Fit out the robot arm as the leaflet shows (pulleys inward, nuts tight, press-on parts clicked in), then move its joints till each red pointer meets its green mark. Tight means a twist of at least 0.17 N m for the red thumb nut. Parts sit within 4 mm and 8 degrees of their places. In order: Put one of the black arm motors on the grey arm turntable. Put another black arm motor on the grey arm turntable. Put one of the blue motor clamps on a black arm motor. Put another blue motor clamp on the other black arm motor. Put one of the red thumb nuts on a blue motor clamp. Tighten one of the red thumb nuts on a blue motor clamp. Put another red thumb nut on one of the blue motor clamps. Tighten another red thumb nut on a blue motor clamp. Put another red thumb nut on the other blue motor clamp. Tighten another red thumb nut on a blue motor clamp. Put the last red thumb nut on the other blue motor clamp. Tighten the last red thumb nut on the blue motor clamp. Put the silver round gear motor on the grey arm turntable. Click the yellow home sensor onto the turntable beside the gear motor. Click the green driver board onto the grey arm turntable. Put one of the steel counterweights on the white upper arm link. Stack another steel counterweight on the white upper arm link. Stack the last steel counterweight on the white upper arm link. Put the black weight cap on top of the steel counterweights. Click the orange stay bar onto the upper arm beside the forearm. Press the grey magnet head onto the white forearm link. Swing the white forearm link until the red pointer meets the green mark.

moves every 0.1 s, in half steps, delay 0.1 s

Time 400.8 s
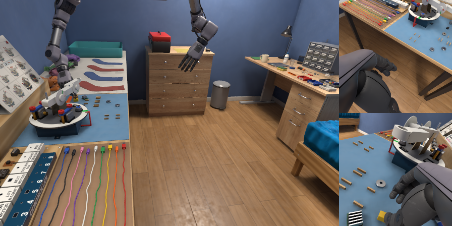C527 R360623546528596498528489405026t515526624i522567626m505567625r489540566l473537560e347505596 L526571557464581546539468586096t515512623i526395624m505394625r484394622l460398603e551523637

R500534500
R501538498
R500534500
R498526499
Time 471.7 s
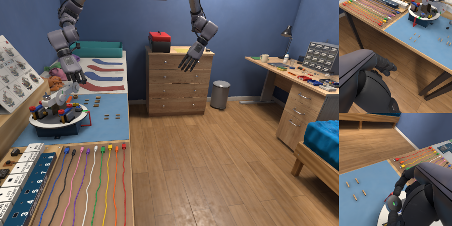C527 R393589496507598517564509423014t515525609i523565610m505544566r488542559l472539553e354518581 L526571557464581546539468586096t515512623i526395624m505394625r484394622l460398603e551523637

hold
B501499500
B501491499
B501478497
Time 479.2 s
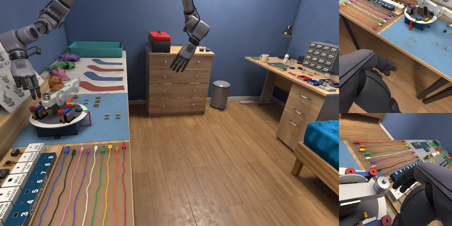C527 R357587459502600502562500421077t515499624i524590625m505594625r489540566l473537559e344519554 L514571553464581547540468586096t515512623i526395624m505394625r484394622l460398603e540523633

R473528572498498499500t500511500i499489500m500489500
R485526575498496499500t500511500i499489500m500489500
R494524580t500511500i500495500m500489500
R497522579498498499500t500510500i500495500m500495500
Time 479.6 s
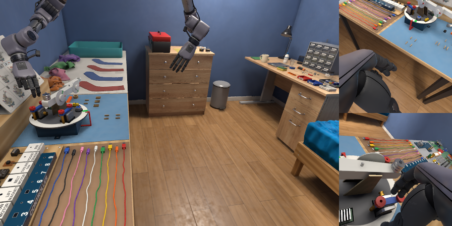C527 R350593474503600500564498423050t515513624i523576625m505580625r489540566l473537559e335511564 L514571554464581547540468586096t515512623i526395624m505394625r484394622l460398603e540523633

R501524580t500503500i500497500m500495500
R505526578t500503500m500497500
R509530579498498499500t499500500m500499500
R509532576t500505499i500497499m500498499r500500498l500500499
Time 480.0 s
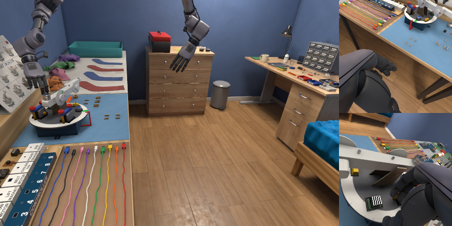C527 R350598489503600499564498424037t515520624i523571625m505573625r489540566l473537559e330504575 L514571554464581547540468586096t515512623i526395624m505394625r484394622l460398603e540523632

R511536573t500502500i500499500m500499500r500500501l500500501
R514542572500500500500t500502500r500500501l500500501
R516548569t500504500i500499500m500498500r500501498l500500498
R518554563499500502500t500501500i500501500m500499500r500501500l500500499
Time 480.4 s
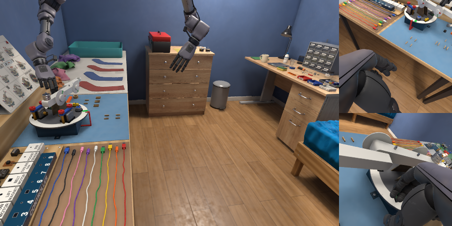C527 R353606508503600498565497424032t515523624i523570625m505571625r489540566l473537560e331503584 L514571554464581547540468586096t515512623i526395624m505394625r484394622l460398603e540523632

R519558556t500499500r500500501l500500501
R517560552m500501500r500499502l500500501
R513552539l500500501
R510538527
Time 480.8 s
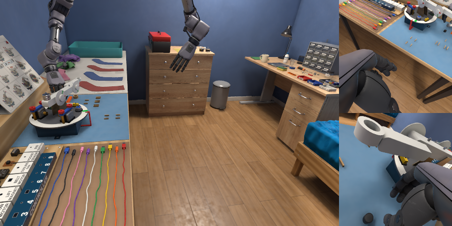C527 R357619521503600497565496424031t515524624i523570625m505570625r489540566l473537560e339511592 L514571554464581547540468586096t515512623i526395624m505394625r484394622l460398603e540523632

R505522514500500500500
hold
hold
hold
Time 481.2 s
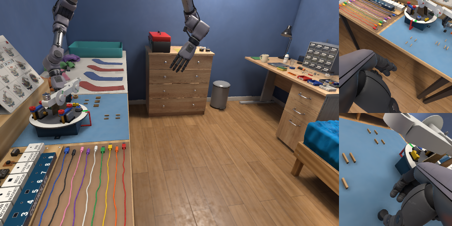C527 R358625524503600497565496424032t515523624i523570625m505570625r489540567l473537560e343514593 L514571554464581547540468586096t515512623i526395624m505394625r484394622l460398603e540523632

hold
hold
R497516500
R493532502497498500500
R497534500
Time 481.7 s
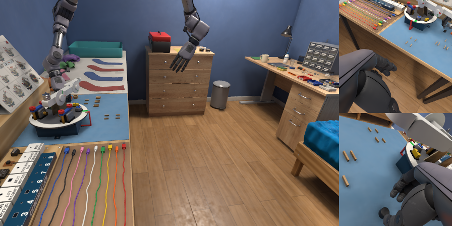C527 R357627524503600497565496424032t515523624i523570625m505570625r489540567l473537560e344515593 L514571554464581547540468586096t515512623i526395624m505394625r484394622l460398603e540523633

R499532502500500500500
R500526500
R500518500
R500510500
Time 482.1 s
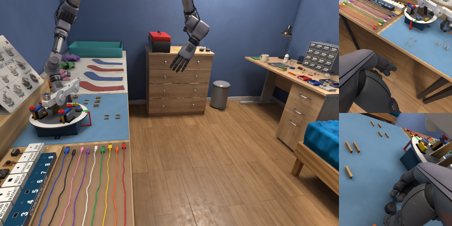C527 R357633524502600496565496424032t515523624i523570625m505570625r489540567l473537560e348520589 L514571554464581547540468586096t515512623i526395624m505394625r484394622l460398603e540523632

hold
hold
Rt500501500i500499500m500499500
Rt500504500i500496500m500496500
hold
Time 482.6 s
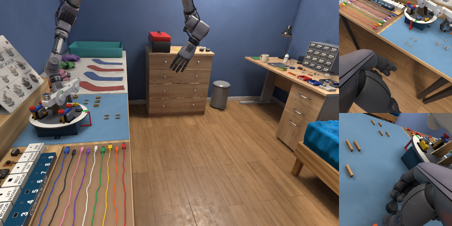C527 R357634524502600497565496424032t515523624i523570625m505570625r489540567l473537560e348521588 L514571554464581547540468586096t515512623i526395624m505394625r484394622l460398603e540523632

Ri500496500m500496500
Rt499504500i500496500m500496500
Rt499504500i500496500m500496500
Rt500505500i500496500m500496500
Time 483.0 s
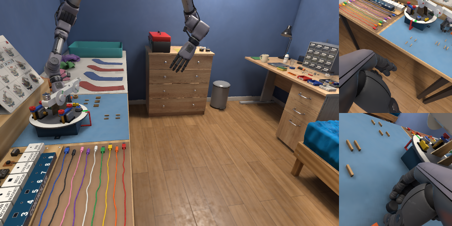C527 R357634525502600497565496424026t515525624i522565625m505565625r489540567l473537560e348521588 L513571554464581547540468586096t515512623i526395624m505394625r484394622l460398603e540523632

Rt500506500i500496500m500495500
Ri500496500m500495500
Rt500507499i500496500m500495500
Rt500508499i500496500m500495500
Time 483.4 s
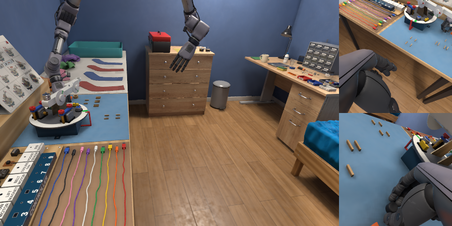C527 R357634525502600497565496424019t515526625i522561625m505560625r489540567l473537560e348521589 L513571554464581547540468586096t515512623i526395624m505394625r484394622l460398603e540523633

Rt500509499i500496500m500495500
Rt500504499i500495500m500498500
Rt500508498i500499499m500499499r500500499
Rt500514496i500497498m500497497r500500498l500500498
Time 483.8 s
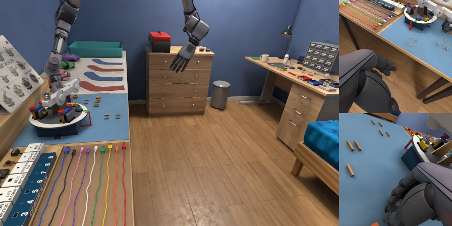C527 R357634525502600497565496424015t515526625i521557626m505556626r489540566l473537560e348521589 L513571554464581547540468586096t515512623i526395624m505394625r484394622l460398603e540523632

Rt501520495i500495498m500495497r500500497
Ri500494498m500494497r500500497l500500497
Ri499493498r500500497
Rt501516495m500493497r500500497l500500498
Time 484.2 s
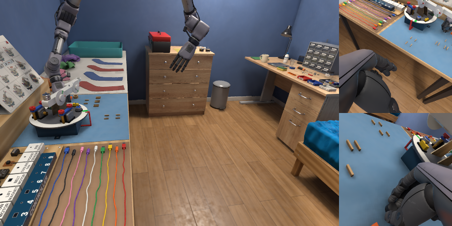C527 R357634525502600497565496424012t515529625i521558625m505556625r489540563l473537557e348521589 L513571554464581547540468586096t515512623i526395624m505394625r484394622l460398603e540523633

Ri499492497r500500497l500500498
Rr500500497l500500498
R501498498
R501476498r500501497l500501498
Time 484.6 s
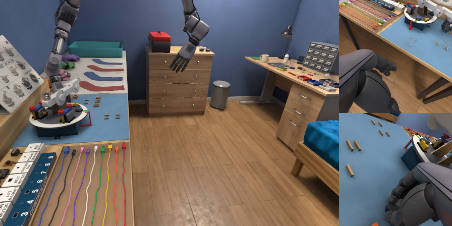C527 R357634525502600497565496424012t515529624i521557625m505556625r489540560l473537555e348521588 L513571554464581547540468586096t515512623i526395624m505394625r484394622l460398603e540523633

R497452498
R485438487
R478430469501500498500t503515496r500501499l500501498
R482426443503500500500
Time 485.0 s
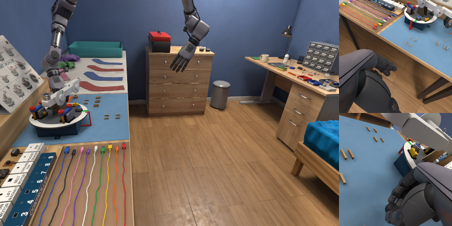C527 R355623522502600497565496424012t514529624i521557625m505556625r488541557l473538553e342514592 L514571554464581547540468586096t515512623i526395624m505394625r484394622l460398603e540523632

R493426421
R503426408500498500500r500502499l500501499
R507428406500496500500
R511432404501496498500
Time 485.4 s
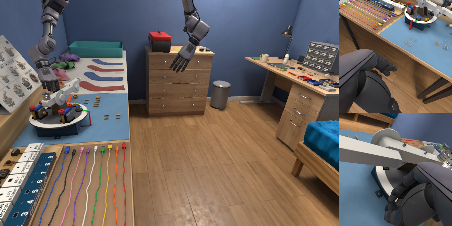C527 R354607505503600498566497425012t516529625i521557625m505555625r488543556l472540551e333506585 L514571554464581547540468586096t515512623i526395624m505394625r484394622l460398603e540523633

R517436406501496498500
R521436407500494500500
R525436404500492500500
R532438405500492500500
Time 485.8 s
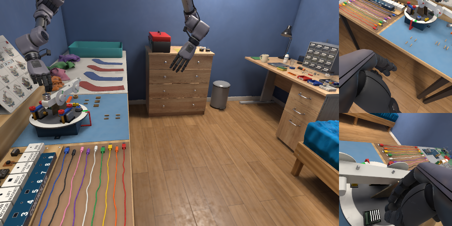C527 R358592484503600499569497428012t516529625i521557625m505555625r488543556l472540551e331506573 L514571554464581547540468586096t515512623i526395624m505394625r484394622l460398603e540523633

R542442409500490500500
R548452414500486500500
R551468421498486499500
R538492441497490500500
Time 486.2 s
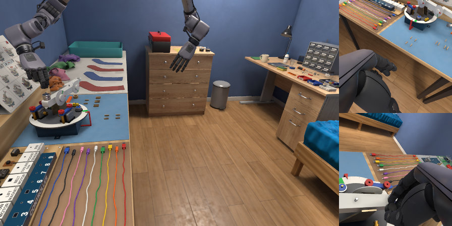C527 R367580464503600500576497435012t516529625i521557625m505555625r488543556l472540551e339515559 L514571554464581547540468586096t515512623i526395624m505394625r484394622l460398603e539523633

R520512465499494502500
R508512486
R504504495
hold
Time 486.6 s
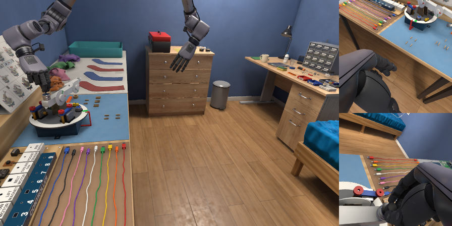C527 R372581457503600499578497438012t516529625i521557625m505555625r488543556l472540551e349522551 L514571554464581547540468586096t515512623i526395624m505394625r484394622l460398603e540523632

hold
R505502496
R509502491501500498500
R508502493
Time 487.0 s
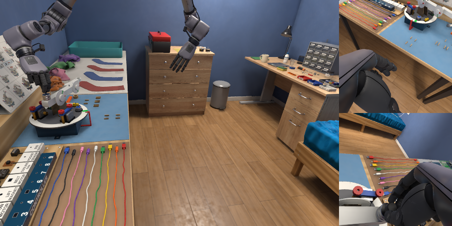C527 R372582457503600499578497438012t516529625i521557625m505555625r488543556l472540551e350523550 L514571554464581547540468586096t515512623i526395624m505394625r484394622l460398603e540523632

hold
hold
hold
R499502502
R496504502t500515496m500494498
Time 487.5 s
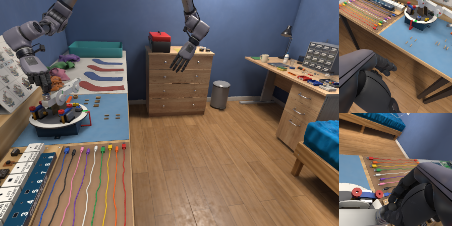C527 R373582456504600500578497438012t516529625i521558625m505555625r488543556l472540551e351523549 L514571554464581547540468586096t515512623i526395624m505394625r484394622l460398603e540523633

hold
hold
R499506502
R499510502
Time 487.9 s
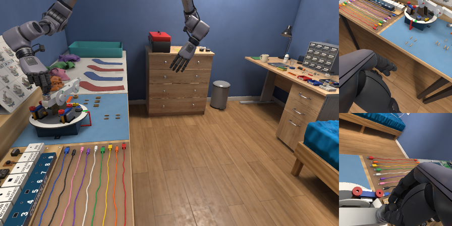C527 R372582456504600500578497438012t515530624i521558625m505556625r488543556l472540551e351523549 L514571554464581547540468586096t515512623i526395624m505394625r484394622l460398603e540523633

R502510501
R503508500
R501506498
hold
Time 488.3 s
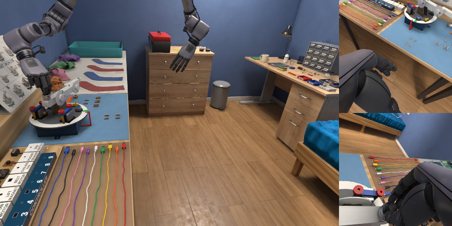C527 R372584456504600500578497438012t514529624i521557625m505556625r488543556l472540551e352524550 L513571554464581547540468586096t515512623i526395624m505394625r484394622l460398603e540523632

hold
R502506501t503518495i499490496m500492496
R500508503t504527490i499486494m500488493
R499512504t504529489i499485494
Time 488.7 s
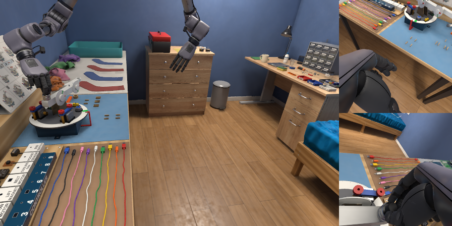C527 R372584456504600500578497438012t515529625i521557625m505555625r488543556l472540551e352524549 L513571554464581547540468586096t515512623i526395624m505394625r484394622l460398603e540523632

R501514506
R501512506
hold
hold
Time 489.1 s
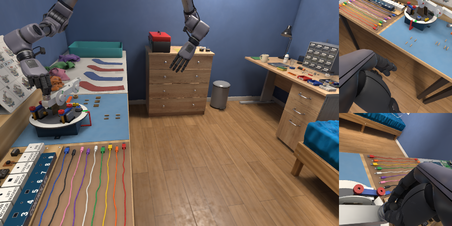C527 R372585456504600499578497438011t515530624i521557625m505555624r488543556l472540551e352524550 L513571553464581547540468586096t515512623i526395624m505394625r484394622l460398603e540523632

R502504504
R502500501
R503494500
R503490500
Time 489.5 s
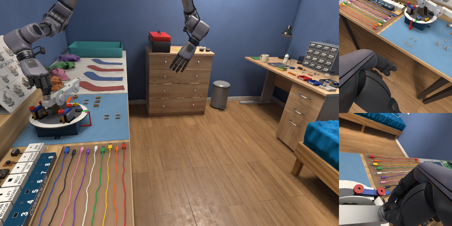C527 R372585457504600500578497438011t515530624i521557625m505555624r488543556l472540551e352524550 L513571554464581547540468586096t515512623i526395624m505394625r484394622l460398603e540523632

R503490500
hold
hold
R501498498
R501500498t504522493i499488495m500490495
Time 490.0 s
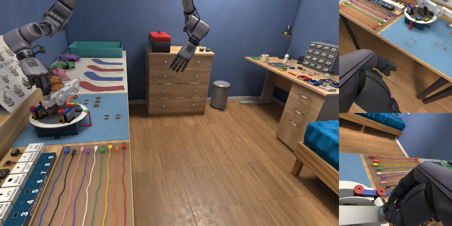C527 R372584457503600500578497438011t514530624i521557625m505556625r488543556l472540551e351524550 L514571554464581547540468586096t515512623i526395624m505394625r484394622l460398603e540523632

R501500498t501507499i500496499m500497499
Rt499500500i500501500m500501500
Rt499500500
Rt500500499i500501500m500501500
Rt500500499i500501500m500501500
Rt500498499i500503500m500503500
Rt500495500i501508500m500510500r500499503l500499502
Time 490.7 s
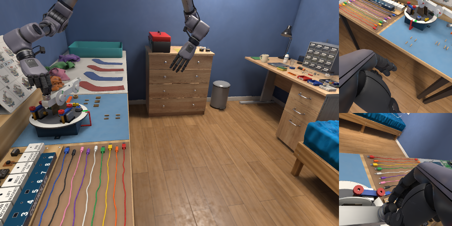C527 R372584456504600500578497438016t514527625i521559625m505557625r488543556l472540551e352524549 L514571554464581547540468586096t515512623i526395624m505394625r484394622l460398603e540523633

Rt501494500i501509500m500511500r500497506l501498505
Rt501498500m500508500r500497506l501498506
Rt501501500r500498506l500499505
Rt500503500r500499505l500500504
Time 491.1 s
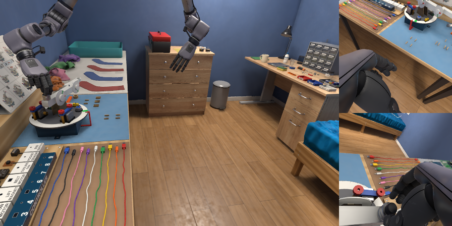C527 R372584456504600500578497438031t515522624i522568625m505568625r489541561l473538555e352524549 L514571554464581547540468586096t515512623i526395624m505394625r484394622l460398603e540523633

R500498500
R500482500t500502500r500500502
R500468500
R500476500
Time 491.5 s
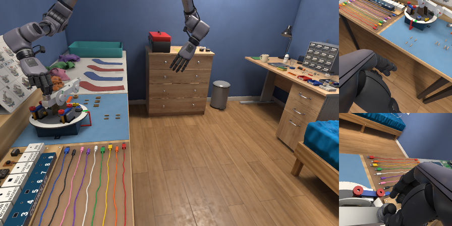C527 R372582456504600500578497438029t515525624i522568625m505568625r489540566l473538559e351523550 L514571554464581547540468586096t515512623i526395624m505394625r484394622l460398603e540523632

hold
hold
hold
R489496522501490498500
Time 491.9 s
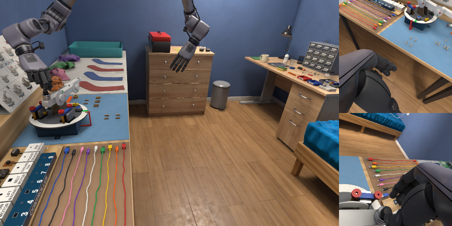C527 R373579456504600500578497438028t515525624i522568625m505568625r489540566l473538559e349522550 L514571554464581547540468586096t515512623i526395624m505394625r484394622l460398603e540523633

R477492548502480497500
R467498572504472495500
R462510589503464492500
R462528593504460491500
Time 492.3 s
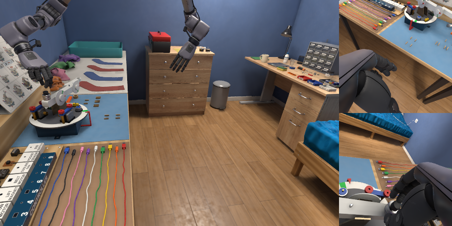C527 R368579466505600502586496448028t515525624i522568625m505568625r489540566l473538559e340515554 L514571553464581547540468586096t515512623i526395624m505394625r484394622l460398603e540523632

R460542592505460494500
R461554591504464495500
R460560589502468497500
R462560586501474498500
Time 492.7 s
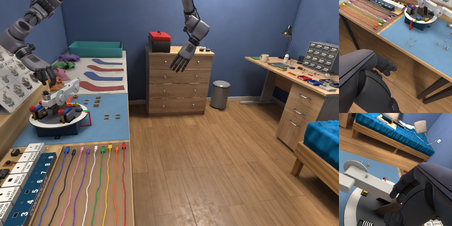C527 R360587486509599506597493475028t515525624i522568625m505568625r489540566l473538559e333508560 L514571554464581547540468586096t515512623i526395624m505394625r484394622l460398603e540523632

R465556588503478500500
R468552595502480501500
R474548597499482502500
R480546602496484502500
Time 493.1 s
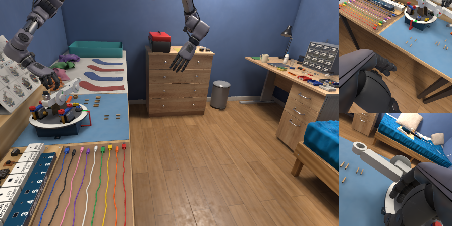C527 R353598503508599508599492491028t515525624i522568625m505568625r489540566l473538559e332508566 L514571554464581547540468586096t515512623i526395624m505394625r484394622l460398603e540523632

R488544601496486502500
R494546602496486502500
R500550599495486504500
R504556590493486502500
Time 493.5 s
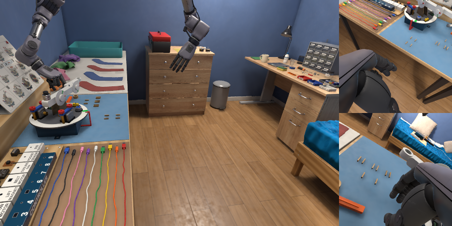C527 R349609525506600505600494503028t515525624i522568625m505568625r489540566l473538559e332506577 L514571554464581547540468586096t515512623i526395624m505394625r484394622l460398603e540523632

R508558578493486502500
R508548553496490502500
R506536536499492502500
R502518514
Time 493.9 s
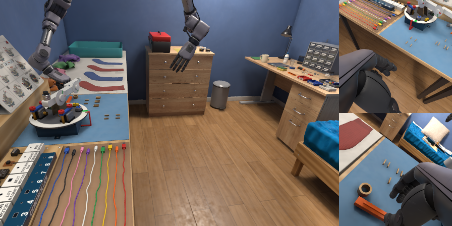C527 R350621544504600501599496513028t515525624i522568625m505568625r489540566l473538559e338512585 L514571554464581547540468586096t515512623i526395624m505394625r484394622l460398603e540523632

hold
R500500500
hold
R500502500
R498516499
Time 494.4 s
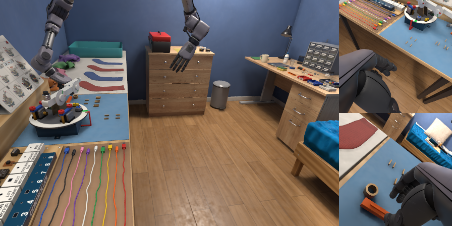C527 R350624547504600501599496516028t515525624i522568625m505568625r489540566l473538559e339513586 L514571554464581547540468586096t515512623i526395624m505394625r484394622l460398603e540523632

R500530497
R501532498
R500530500
R498524499
